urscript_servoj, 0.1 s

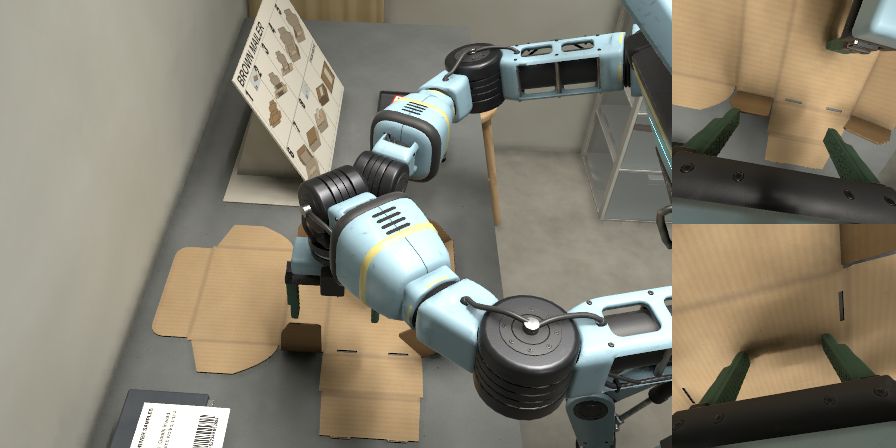R joints 102 15 -85 80 75 -88 65, 538 -44 15, 0 0 -100, 0 -100 0, 89. L joints 113 20 -86 74 86 -91 -37, 591 111 103, -1 0 -100, -100 0 1, 103. Torso joints 398. Base. Camera 544 815 901, 5 -74 -67, -100 -7 1
servoj([1.7734, 0.2631, -1.4915, 1.4007, 1.3089, -1.5331, 1.1303]) # right
rq_move(49) # right
servoj([1.9753, 0.3552, -1.5085, 1.2876, 1.5043, -1.5902, -0.6456]) # left
rq_move(15) # left
set_torso([0.398])
set_base([0.000, 0.000, 0.0000])

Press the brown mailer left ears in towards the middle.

servoj([1.7651, 0.2599, -1.4993, 1.3908, 1.3044, -1.5270, 1.1233]) # right
rq_move(47) # right
servoj([1.9538, 0.2791, -1.5111, 1.0988, 1.4762, -1.5577, -0.7572]) # left
rq_move(0) # left
set_base([0.000, 0.000, 0.0001])
